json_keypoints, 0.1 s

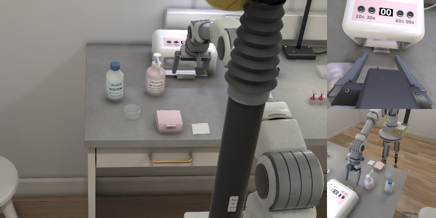R 821 48 52, 54 -1 -84, -1 -100 0, 80. Camera -693 348 944, 82 -12 -56, -10 -99 7
{"arm": {"points": [756.7, 48.8, 153.2, 821.6, 98.0, 51.9, 820.2, -2.0, 51.8]}}

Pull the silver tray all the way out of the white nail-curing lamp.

{"arm": {"points": [765.5, 48.7, 125.6, 837.2, 97.8, 28.9, 835.8, -2.1, 28.8]}}
